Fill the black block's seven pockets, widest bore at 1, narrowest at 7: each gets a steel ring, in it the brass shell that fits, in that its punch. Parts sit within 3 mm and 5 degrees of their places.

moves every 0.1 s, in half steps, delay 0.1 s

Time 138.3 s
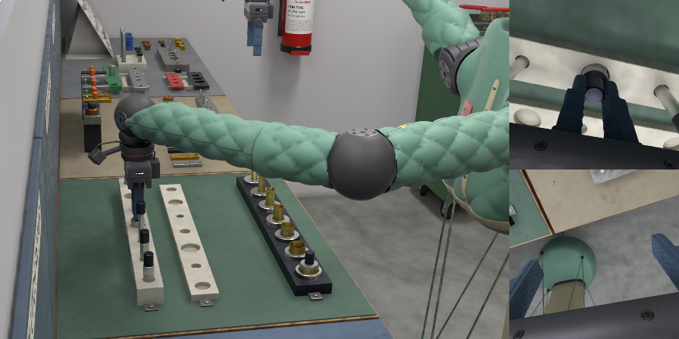C521 R508609758500600500487500599110e604535840 L449668615500600500479500598018e552605541

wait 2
L502496498
L502494498
L502484498
L504470498
L508450496
L518426495
L540422489
L571436482
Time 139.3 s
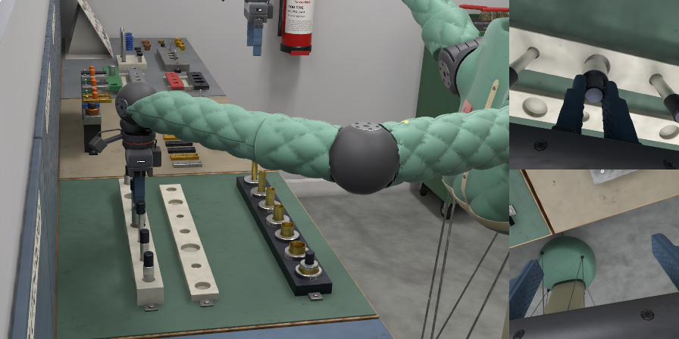C521 R508609757500600500487500599110e604535840 L450659615500600500479500598018e553601540

L595460473
L607474467e554490434
L611482470
L613486470
L613490472
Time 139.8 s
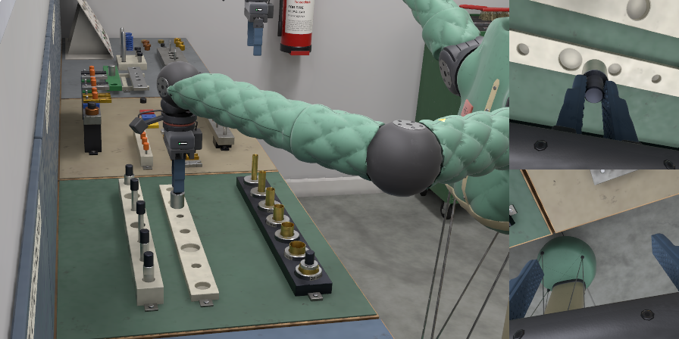C521 R508609757500600500487500599110e604535840 L475649608500600500479500598018e570596520

L615490470
L615494470
L615496468e568500446
L611498468
L611500470
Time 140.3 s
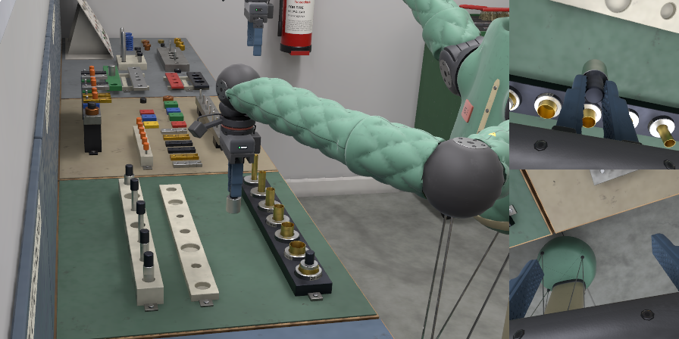C521 R508609757500600500487500599110e604535840 L504648601500600500479500598018e590596504

L611510470
L607518471
L587530477e557514468
L559546484
L530548493
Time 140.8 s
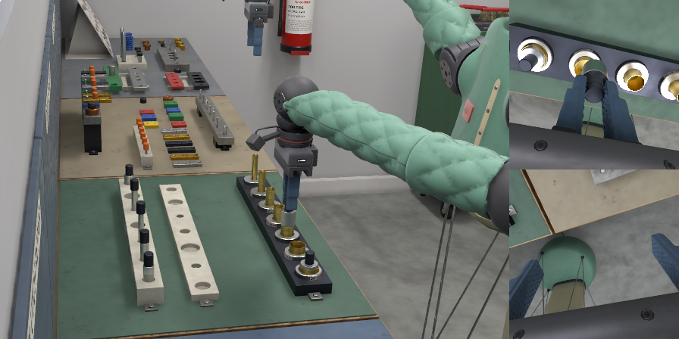C521 R508609757500600500487500599110e603535840 L528651594500600500479500598018e605599494

L512536496
L504516500
hold
hold
hold
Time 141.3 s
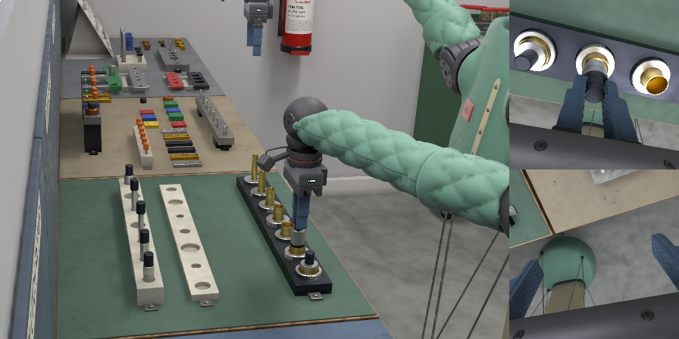C521 R508609757500600500487500599110e603535840 L531660593500600500479500598018e608602493

hold
hold
hold
L500496504
hold
hold
